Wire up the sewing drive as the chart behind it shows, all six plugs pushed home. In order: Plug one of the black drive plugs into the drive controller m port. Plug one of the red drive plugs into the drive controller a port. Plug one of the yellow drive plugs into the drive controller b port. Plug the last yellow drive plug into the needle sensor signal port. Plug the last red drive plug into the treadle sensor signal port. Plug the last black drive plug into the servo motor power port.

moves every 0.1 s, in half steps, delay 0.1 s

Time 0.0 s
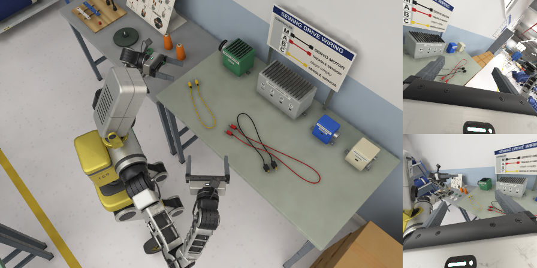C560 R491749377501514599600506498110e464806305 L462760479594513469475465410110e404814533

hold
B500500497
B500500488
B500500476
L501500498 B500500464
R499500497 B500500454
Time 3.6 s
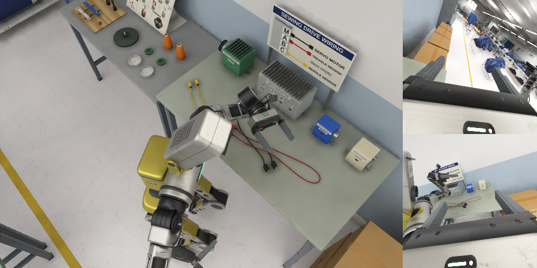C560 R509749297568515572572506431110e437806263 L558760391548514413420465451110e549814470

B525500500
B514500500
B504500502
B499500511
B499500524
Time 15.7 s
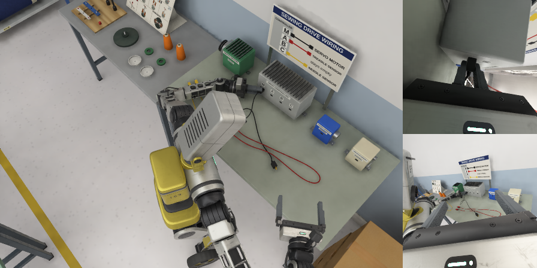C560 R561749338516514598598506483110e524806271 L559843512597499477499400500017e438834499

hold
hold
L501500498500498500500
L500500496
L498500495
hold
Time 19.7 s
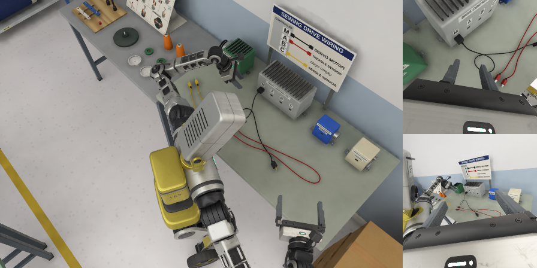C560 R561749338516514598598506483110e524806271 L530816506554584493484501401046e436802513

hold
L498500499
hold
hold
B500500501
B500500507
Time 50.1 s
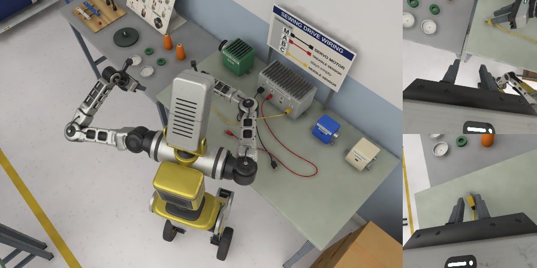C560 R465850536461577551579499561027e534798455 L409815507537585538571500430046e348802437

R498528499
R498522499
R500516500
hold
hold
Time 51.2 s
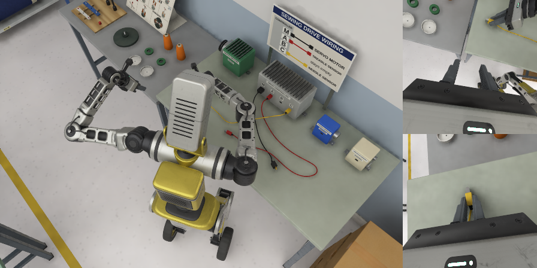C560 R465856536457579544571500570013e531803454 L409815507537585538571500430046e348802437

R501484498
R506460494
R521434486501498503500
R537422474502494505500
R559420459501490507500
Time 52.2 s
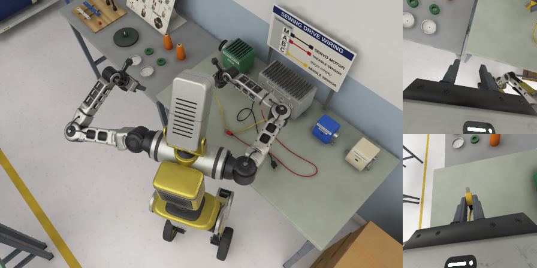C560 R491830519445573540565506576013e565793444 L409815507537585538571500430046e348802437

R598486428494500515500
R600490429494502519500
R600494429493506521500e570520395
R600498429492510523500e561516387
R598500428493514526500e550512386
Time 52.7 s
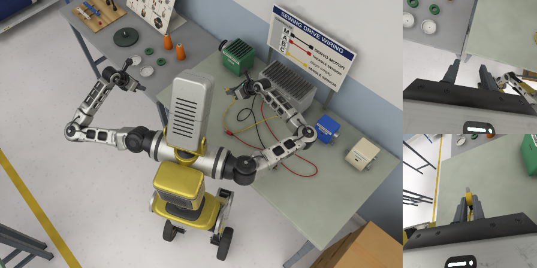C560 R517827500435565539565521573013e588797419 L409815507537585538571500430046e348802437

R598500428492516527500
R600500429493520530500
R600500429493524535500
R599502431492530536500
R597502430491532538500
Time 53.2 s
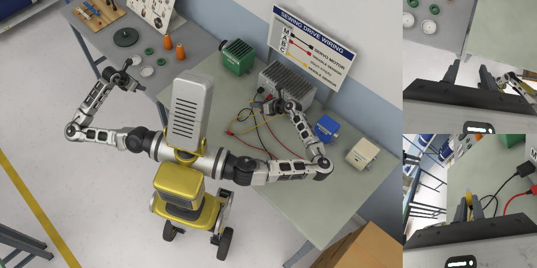C560 R545827481427548549568545558013e598800386 L409815507537585538571500430046e348802437

R597502430492536541500
R598502432492540544500
R597502434494542545500
R593502437495542547500
R588504438495544547500
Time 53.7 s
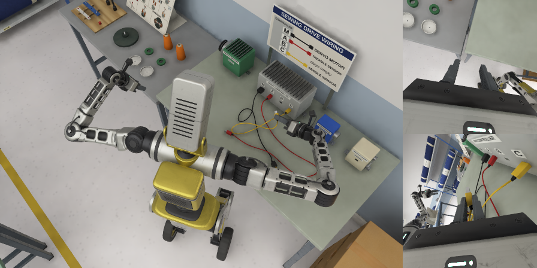C560 R569827464433527569562572532013e595790358 L409815507537585538571500430046e348802437

R586506442496544546500
R582508444496544546500
R580512448496544546500
R579518450498546546500
R578526453499546545500
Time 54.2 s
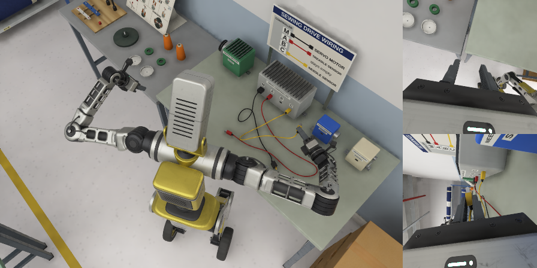C560 R594830447464506593530595506013e590780347 L409815507537585538571500430046e348802437

R569532465499540540500e498510492
R558536477500534534500
R546536495499522522500
R536534508499510511500
R525520513
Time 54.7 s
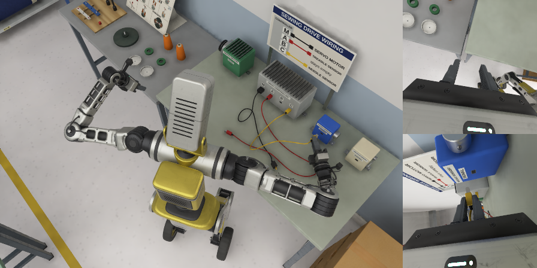C560 R610839440492500600501600500013e590782346 L409815507537585538571500430046e348802437

R513508509
R506500506
hold
R500500500
hold
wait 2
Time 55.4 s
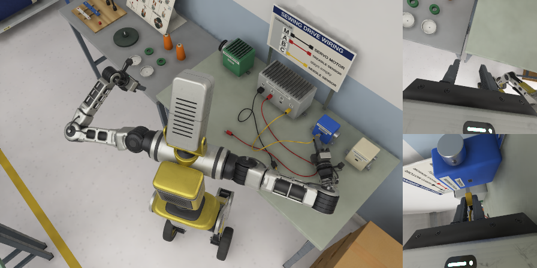C560 R613841442493500600500600500013e591785349 L409815507537585538571500430046e348802437

R502502501
R505506503500502500500
R507508504
R508508502
R508508502
R507508504
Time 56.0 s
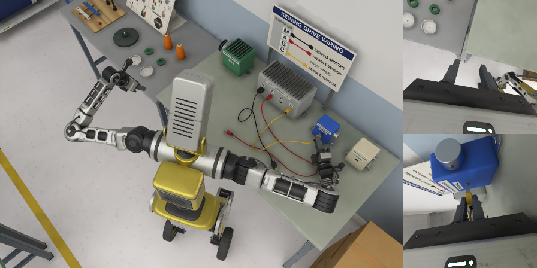C560 R615842443493500600500600500013e592786350 L409815507537585538571500430046e348802437

R508504507
R508500507
R510500507
R510500507
R510500510
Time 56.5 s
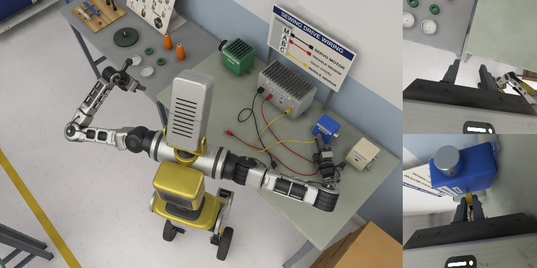C560 R617843444493500600500600500013e593788352 L409815507537585538571500430046e348802437

R514500512
R516500516
R502502501500500500500
R503502499500502500500
R497502496
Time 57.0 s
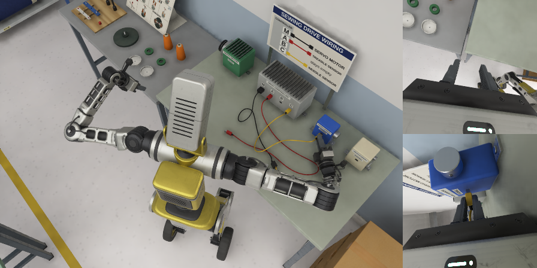C560 R617843445492500600500600500013e593788353 L409815507537585538571500430046e348802437

hold
R500502496
hold
R501502498
R502500501500502500500
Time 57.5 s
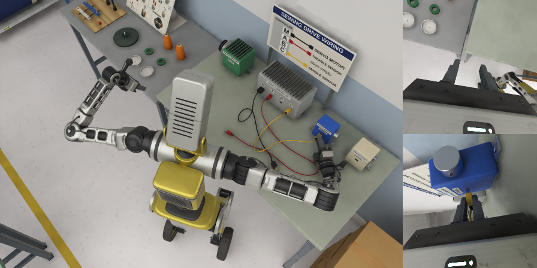C560 R617843445492500600500600500013e593788352 L409815507537585538571500430046e348802437

R505500503
R507500504500502500500
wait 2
R506500501
hold
R507502504
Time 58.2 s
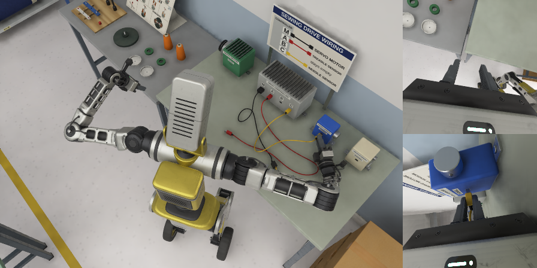C560 R617843445493500600500600500013e593788353 L409815507537585538571500430046e348802437

hold
R506500501
hold
R505498503
hold
R507498504
R509498505
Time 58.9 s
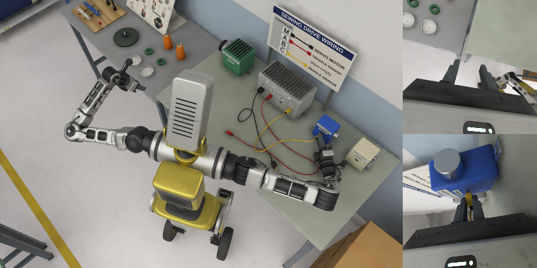C560 R618843445493500600500600500013e593788353 L409815507537585538571500430046e348802437

R508498507
R510498507
R510498507500500500500
R511498508
hold
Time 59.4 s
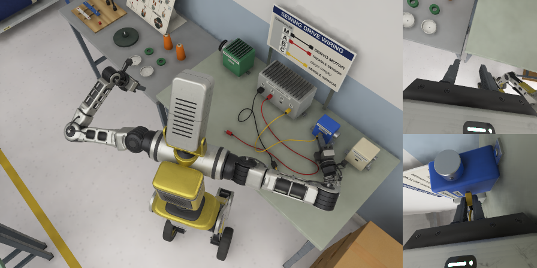C560 R618843446491501600500600499013e593789353 L409815506537585538571500430046e348802437

R510498507502502501500
R509498509
R509498509500500500500
R509498509
R510498510
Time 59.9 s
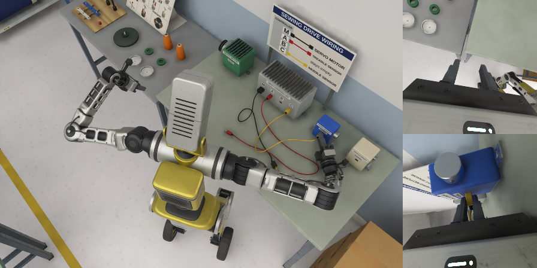C560 R619843446490501600500600499013e594789354 L409815506537585538571500430046e348802437

R510498510502502501500
R511498513
R511498513502500501500
hold
R502502501500502500500
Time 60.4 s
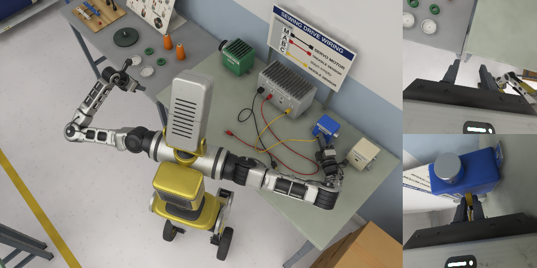C560 R619843446489500599500600500013e594790355 L409815506537585538571500430046e348802437

hold
hold
R503502504
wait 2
R500502500
R498502499
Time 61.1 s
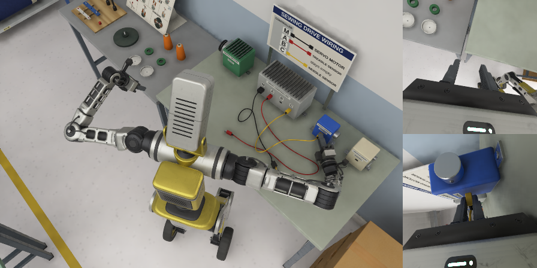C560 R619843446490500599500600500013e594790354 L409815507537585538571500430046e348802437

hold
hold
R498502499499498502533
hold
R500500500500500500500
hold
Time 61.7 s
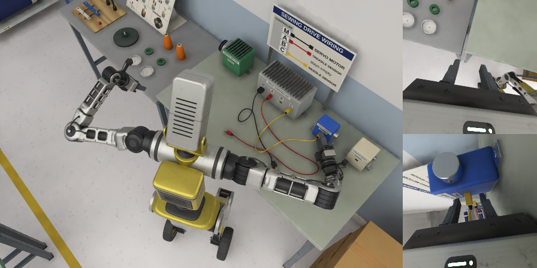C560 R619843446489500599499600500046e594790354 L409815507537585538571500430046e348802437

R501498494
R502498480
R499490461498498499500
R495474443
R486456442494486490500
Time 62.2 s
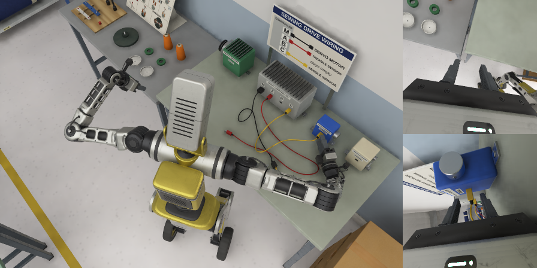C560 R619842440489501599500600499046e593787352 L409815507537585538571500430046e348802437

R470444459483468477500
R453444481476456469500
R437456498477450467500
R426470510479448468500
R421482516482446470500
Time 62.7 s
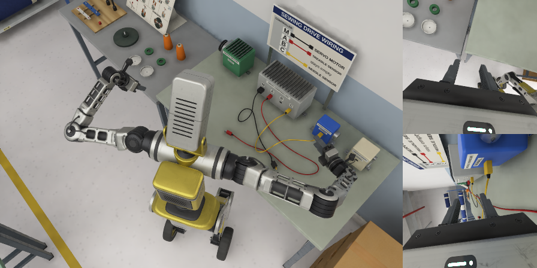C560 R607829433459523588526596488046e587775344 L409815507537585538571500430046e348802437

R416490521484444471500
R412494523486444472500
R409498526491442475500
R403500527495442475500
R397502531500442475500
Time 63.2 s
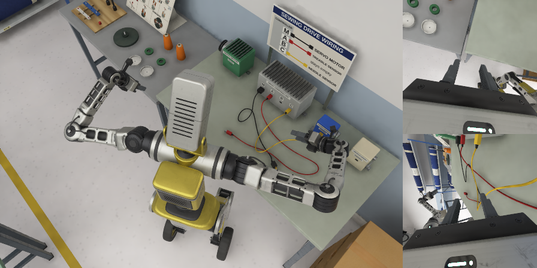C560 R583827439430547554555583499046e589775348 L409815507537585538571501430046e348802437

R392504532506442476500
R388506535516444475500
R386506534525450475500
R384508533532456474500
R383512535538462473500
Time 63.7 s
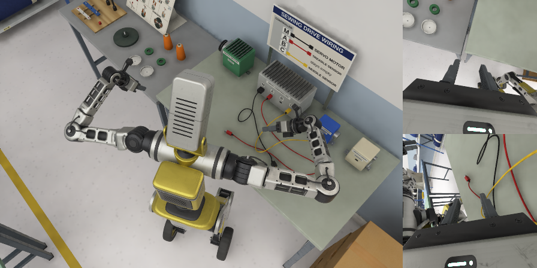C560 R552828448424561523564565540046e596791361 L409815507537585538571501430046e348802437

R388520535543468471500
R393530533547474468500e501546557
R404540530545480467500e498540554
R421544523542486468500
R441546516534492475500
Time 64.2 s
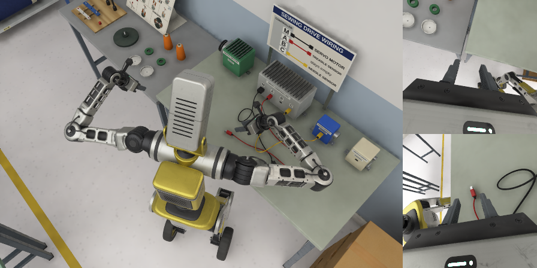C560 R524836456437571532562522575046e597806377 L409815507537585538571501430046e348802437

R460542510524496481500
R476534507516498488500
R486522504
R493514501
hold
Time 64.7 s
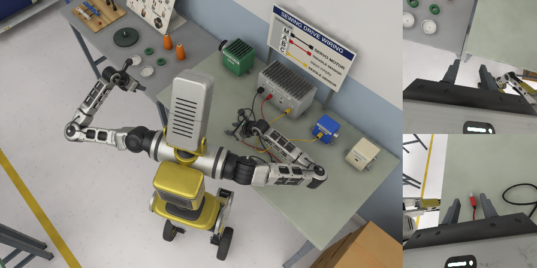C560 R515844459444572542561501579046e595813383 L409815507537585538571500430046e348802437

hold
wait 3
R500508504501500498481
R500518509501498498500
R499536506501494498500
R500550504501492498500
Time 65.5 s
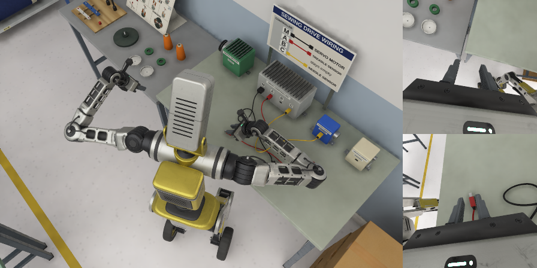C560 R515847460445572542560501580027e594815384 L409815507537585538571500430046e348802437

R499542502
R500526500
R500516500
R502512501
R500508500
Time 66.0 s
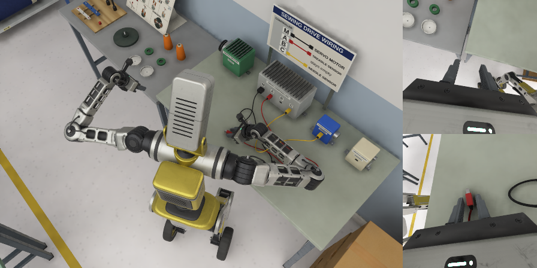C560 R515856460444572540558500582027e593818384 L409815507537585538571500430046e348802437

hold
R500504500500500500500
hold
hold
R500504500500500500473
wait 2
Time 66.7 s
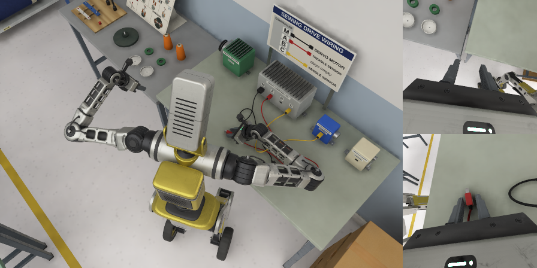C560 R515856460443572540557500582017e593818383 L409815507537585538571500430046e348802437

hold
hold
hold
R502486501
R503464499497502501500
R503442495492504514500
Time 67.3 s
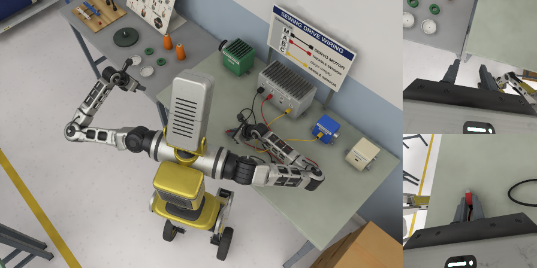C560 R515854460443572540558500582013e593818383 L409815507537585538571500430046e348802437

R507432492486506531500
R508436489483508541500
R511442488481510544500
R512446486480510546500
R516448484480510546500
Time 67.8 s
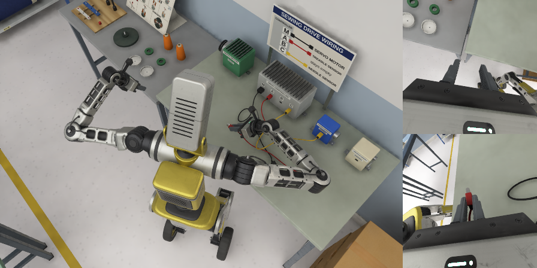C560 R517837457426557535559531575013e596810377 L409815507537585538571500430046e348802437

R516456484482508538500
R514462483487506529500
R509472487492504519500
R507482490
R503490495499500502500
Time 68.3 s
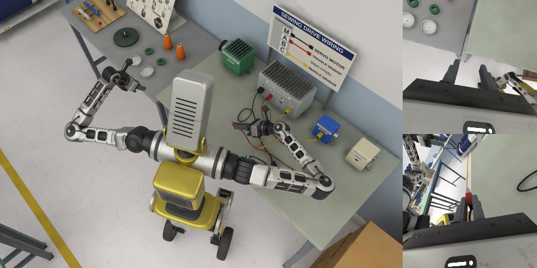C560 R521827453415539534552555566013e596803368 L409815507537585538571500430046e348802437

R501496498
hold
hold
B500500496
B502500486
B504500472
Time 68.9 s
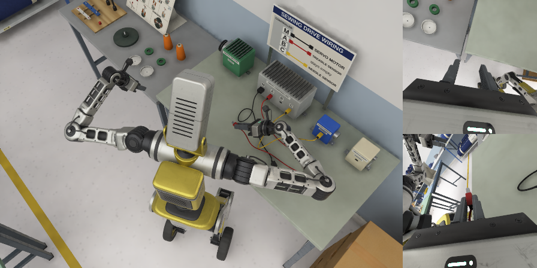C560 R521826453415539534552555566013e596802367 L410815507537585538571500430046e348802437

L502500501 B505500458
R501500498 L504500502 B506500446
R501500498 B508499437
B509499431
B509499428
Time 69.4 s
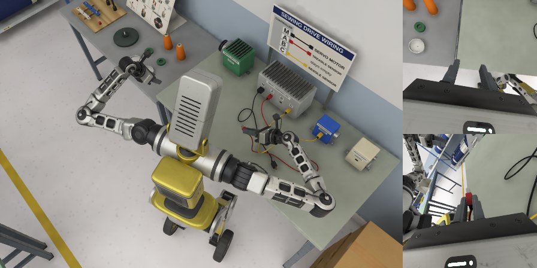C560 R533826445422539548562555556013e592802348 L432815518543585531558500419046e360801459

B509500429
B508500434
B507500441
B506499452
B505500464
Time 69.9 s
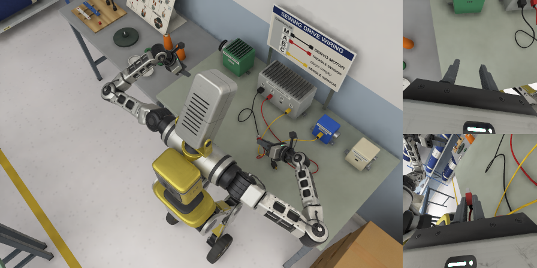C560 R547827431436539566574555539013e580802322 L468815527549585519536500407046e383801489

L498500499 B503500479
hold
L496500500
R499500502
hold
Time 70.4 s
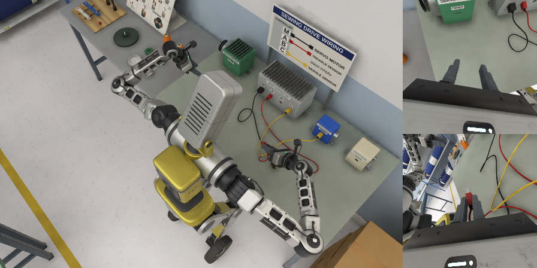C560 R551827426441539571577555533013e576802316 L478815527550585516529500404046e391802495

R500500500
hold
hold
R513484498501502503500
R529468493501506507500
R550454484500514516500
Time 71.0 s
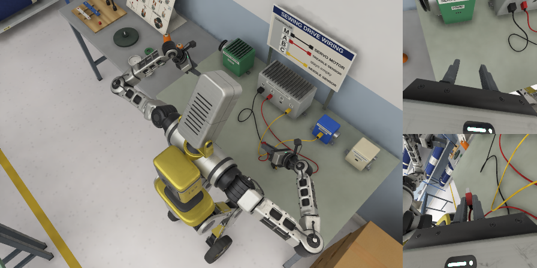C560 R552825426441539571576555533013e576801315 L478815527550585516529500404046e391802495

R567448477503520524500
R586452467502524530500
R601462461503528533500
R610478457503528533500
R611492455504528534500
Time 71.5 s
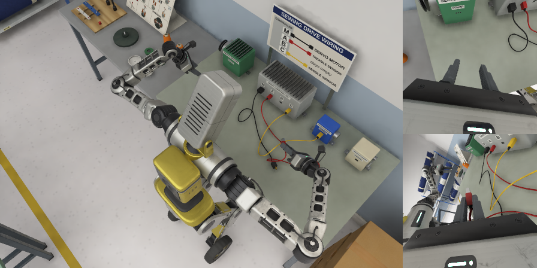C560 R572813419449525582567572519013e571787309 L478815527550585516529500404046e391802495

R611504458503530536500
R611514458502530535500
R611524462502528535500
R612532465502528535500
R611540471502530535500
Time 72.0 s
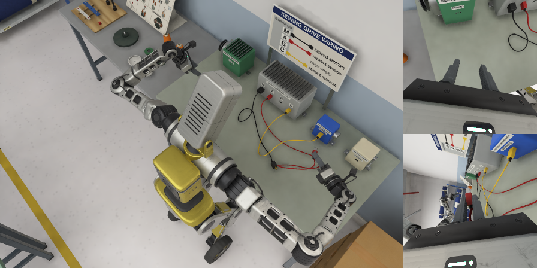C560 R603814407468510594544590506013e571787309 L478815527550585516529500404046e391802495

R611546476502530535500
R607556483503530536500
R601566491503530533500
R583572502502526530500
R567568511502522526500
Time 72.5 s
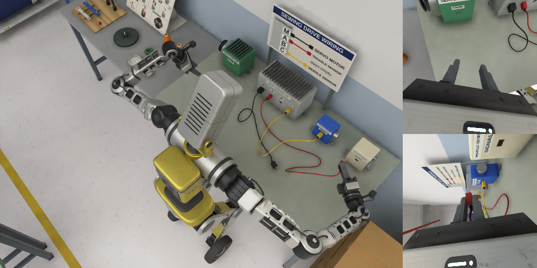C560 R632828401493501600513599500013e575804316 L478815527550585516529500404046e391802495

R549552519500514516500
R533536523499506506500
R522520519499502502500
R513508514
hold
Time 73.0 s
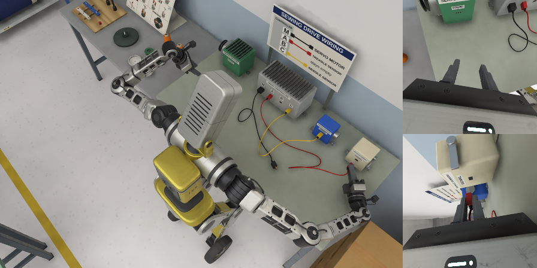C560 R644840405503500600500600500013e579816327 L478815527550585516529500404046e391802495

R501500503
hold
hold
hold
hold
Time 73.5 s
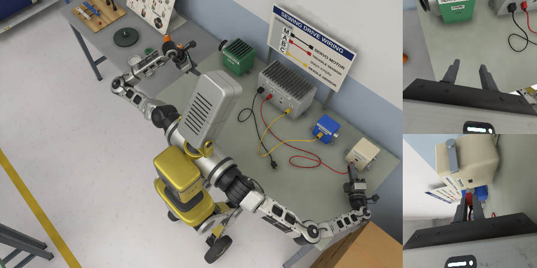C560 R645841406504500600500600500013e579817328 L478815527550585516529500404046e391802495

hold
hold
hold
R502500501
R505504503
R507506504
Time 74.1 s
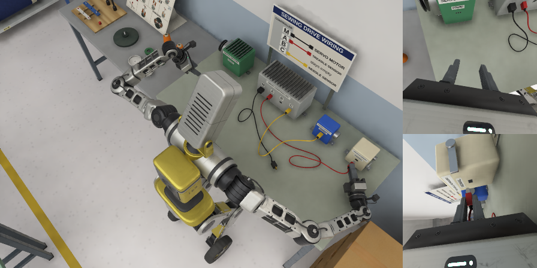C560 R645841406504500600500600500013e579817328 L478815527550585516529500404046e391802495

R507508504
R506508506
R506508506
R508506507
R509504505499502502500
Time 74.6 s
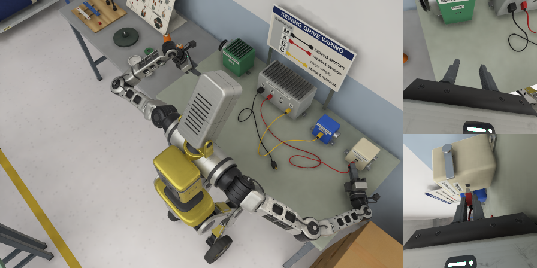C560 R647843408503500600500600500013e580818332 L478815527550585516529500404046e391802495

R510500507
R510500507500500500500
R510500507
R508500507
R510500507
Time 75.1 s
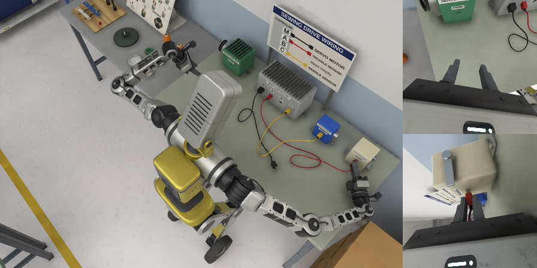C560 R649843410503500600500600500013e582819336 L478815527550585516529500404046e391802495

R511500508
R510500510
R514500512
R516500513
R516500513
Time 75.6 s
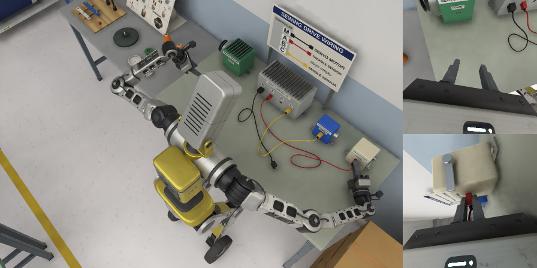C560 R651843411503500600500600500013e583820340 L478815527550585516529500404046e391802495

R517500514
R502502501500502500500
hold
hold
hold
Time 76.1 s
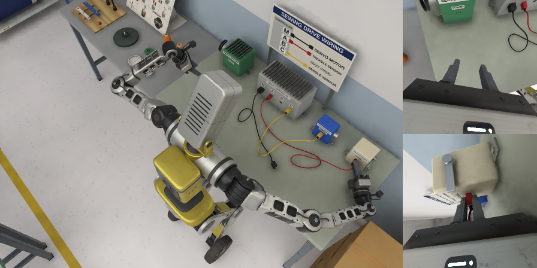C560 R651843411502500600500600500013e583820340 L478815527550585516529500404046e391802495

hold
hold
R499500502499504502500
R497500501
hold
R498500499
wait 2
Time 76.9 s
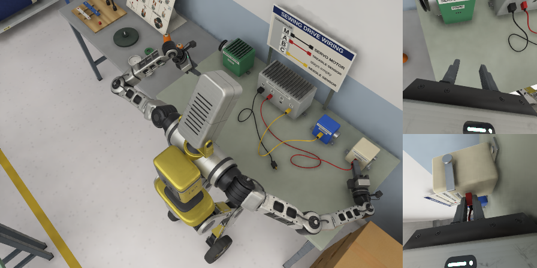C560 R651843411504500600500600500013e583820338 L478815527550585516529500404046e391802495

hold
Le507514504
Le511524506
Le513524505
Le513524505
Le515526506
